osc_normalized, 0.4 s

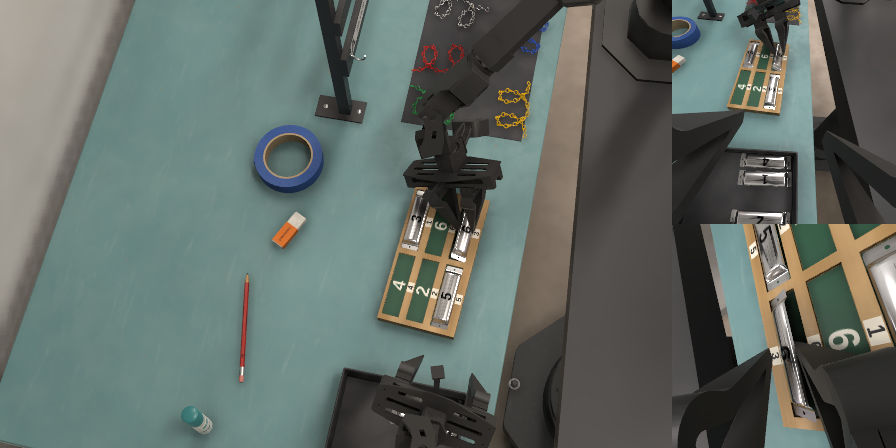R 345 -79 851, -32 53 -78, 89 -11 -44, 20. L 344 194 1007, -5 -70 -71, -97 20 -13, 66. Camera 307 484 2296, 15 -34 -93, -98 -16 -10

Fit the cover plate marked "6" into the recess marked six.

[-0.004, -0.002, 0.036, 0.001, -0.010, -0.003, 0.39, 0.000, 0.000, 0.000, 0.000, 0.000, 0.000, -1.00]
